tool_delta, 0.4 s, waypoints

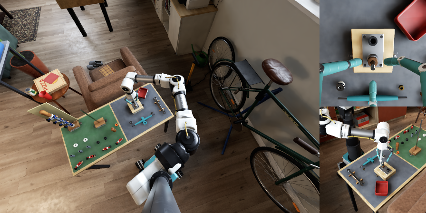R -236 1047 514, 0 100 0, 100 0 2, 52, tips 0 -32 199, 28 16 199, -28 17 199. Camera 1166, 0 91 42, 100 0 0

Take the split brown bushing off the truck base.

R500500532500500500476t500513497i485492496m515492496
